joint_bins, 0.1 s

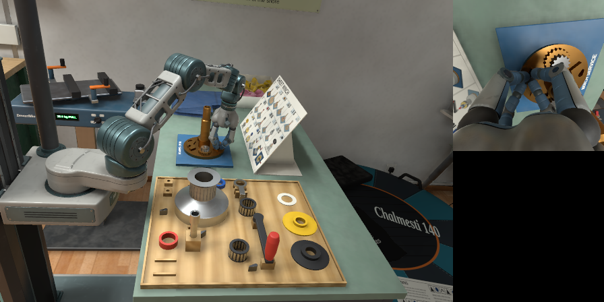R joints 14 -62 48 67 -10 68 -74, 519 330 892, -9 -1 -100, -65 76 5, 3, tips 0 -10 157, 20 0 157, 0 12 157, -19 0 157. Torso joints 582. Base. Camera 374 -851 1550, 13 86 -50, 99 -9 10

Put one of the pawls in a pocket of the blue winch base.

128 128 128 128 128 128 128 14 128 126 128 130 128 128 128 130 128 126 128 128 128 128 128 128
